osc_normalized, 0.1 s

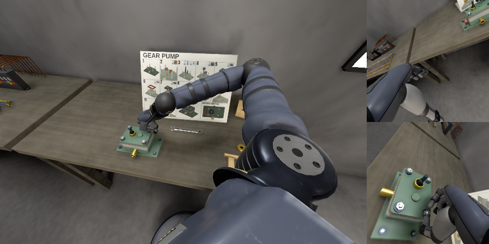R 492 -184 945, 0 0 -100, 94 33 0, 9, tips 17 30 107, 17 65 108, 6 44 74, -10 40 66, -21 39 59. L 400 399 1094, 0 0 -100, -87 50 0, 96, tips 15 12 123, 21 -106 124, 4 -106 125, -13 -107 122, -28 -104 102. Base. Head -42 48. Camera 109 -53 1418, 50 -45 -74, -67 -74 0

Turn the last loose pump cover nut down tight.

[0.000, 0.000, 0.000, 0.000, 0.000, 0.000, 0.91, 0.001, 0.037, 0.003, 0.002, -0.029, 0.001, 0.000, 0.000, 0.000, 0.000, 0.000, 0.000, 0.000, 0.000, 0.000, 0.000, 0.000, 0.000, 0.000, 0.000, 0.000, -1.00, 0.000, 0.000, 0.000, 0.000, 0.000, 0.000, 0.000, 0.000, 0.000, 0.000, 0.000, 0.000, 0.000, 0.000, 0.000, 0.000, 0.000, 0.000, 0.000, 0.000]
